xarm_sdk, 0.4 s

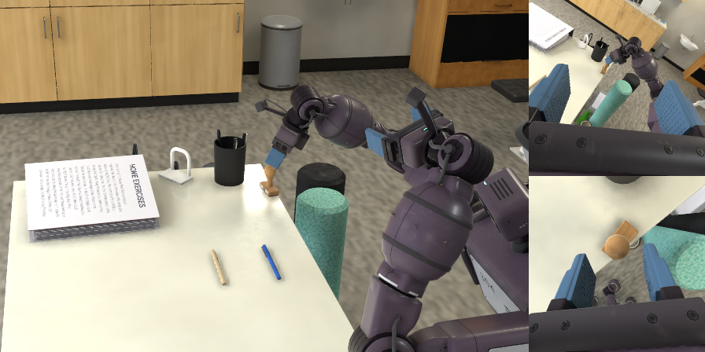R 527 -623 105, 34 -21 -92, -52 -86 0, 54. L 475 -67 421, 28 -96 -7, -91 -29 28, 94. Camera 1036 1093 950, -24 -86 -45, -97 25 4
right.set_servo_cartesian([527.5, -623.2, 105.3, 180.0, -23.6, -31.0])
right.set_gripper_position(486)
left.set_servo_cartesian([474.6, -66.6, 421.1, 103.9, -73.1, 3.0])
left.set_gripper_position(850)

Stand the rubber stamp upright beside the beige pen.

right.set_servo_cartesian([534.7, -628.4, 91.3, 180.0, -23.6, -31.1])
left.set_servo_cartesian([473.4, -66.3, 421.2, 103.8, -73.1, 3.1])
